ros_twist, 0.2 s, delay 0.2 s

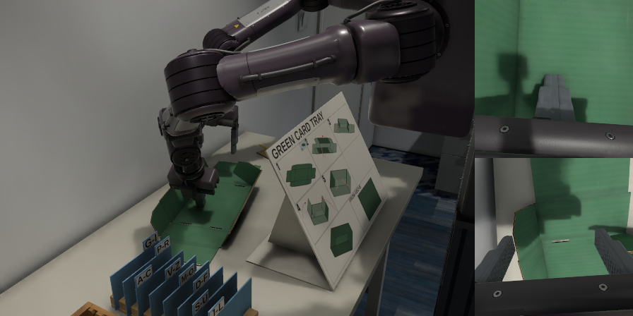R 566 -78 93, 3 0 -100, -99 -16 -3, 90. L 518 93 18, 9 -42 -90, -99 -17 -1, 0. Base. Camera -31 957 614, 41 -81 -42, -89 -45 -1

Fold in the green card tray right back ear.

right_twist: {linear: {x: 0.005, y: 0.000, z: -0.167}, angular: {x: 0.00, y: 0.00, z: 0.00}}
right_gripper: {position: 0.090}
left_twist: {linear: {x: 0.000, y: 0.000, z: 0.000}, angular: {x: 0.00, y: 0.00, z: 0.00}}
left_gripper: {position: 0.001}
cmd_vel: {linear: {x: 0.000, y: 0.000}, angular: {z: 0.00}}
